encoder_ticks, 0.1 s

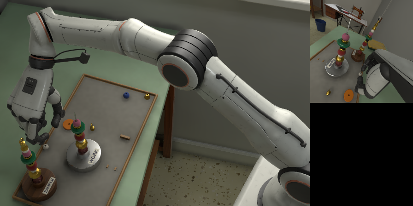R joints 0 56 55 7 99 -132, 704 129 54, -15 1 -99, -7 100 2, 10, tips 24 44 155, 25 90 157, 9 62 105, -14 58 94, -30 55 85. Torso joints 464. Base. Camera 102 588 1144, 30 -51 -80, -86 -52 0
2054,2684,2679,2131,3179,546,10,24,44,155,25,90,157,9,62,105,-14,58,94,-30,55,85,464,0,0,2048

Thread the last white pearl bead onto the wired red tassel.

2038,2725,2626,2102,3203,490,10,25,44,155,24,89,157,9,62,105,-14,58,94,-30,55,84,464,0,0,2048
